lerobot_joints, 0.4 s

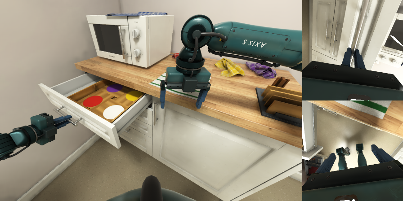R joints 109 33 -89 106 -71 97 -106, 405 -98 189, 0 0 -100, 0 -100 0, 110. L joints -58 81 32 114 -157 1 -42, 475 391 36, 87 -32 -38, 34 -18 92, 12. Torso joints 249. Base. Head 0 38. Camera 116 0 430, 79 0 -62, 0 -100 0
{"right_j1.pos": 109.3, "right_j2.pos": 32.6, "right_j3.pos": -88.6, "right_j4.pos": 105.6, "right_j5.pos": -71.0, "right_j6.pos": 96.8, "right_j7.pos": -105.6, "right_grip.pos": 100, "left_j1.pos": -57.7, "left_j2.pos": 81.4, "left_j3.pos": 31.8, "left_j4.pos": 113.9, "left_j5.pos": -156.8, "left_j6.pos": 0.7, "left_j7.pos": -41.7, "left_grip.pos": 11, "t1.pos": 249.4, "forward.pos": 0.0, "left.pos": 0.0, "turn_left.pos": 0.0, "pan.pos": 0.1, "tilt.pos": 38.0}

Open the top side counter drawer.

{"right_j1.pos": 109.3, "right_j2.pos": 32.6, "right_j3.pos": -88.6, "right_j4.pos": 105.7, "right_j5.pos": -71.0, "right_j6.pos": 96.8, "right_j7.pos": -105.6, "right_grip.pos": 100, "left_j1.pos": -67.4, "left_j2.pos": 80.3, "left_j3.pos": 40.6, "left_j4.pos": 114.2, "left_j5.pos": -156.3, "left_j6.pos": -0.9, "left_j7.pos": -41.7, "left_grip.pos": 0, "t1.pos": 249.7, "forward.pos": 0.0, "left.pos": 0.2, "turn_left.pos": 0.0, "pan.pos": 0.2, "tilt.pos": 38.0}
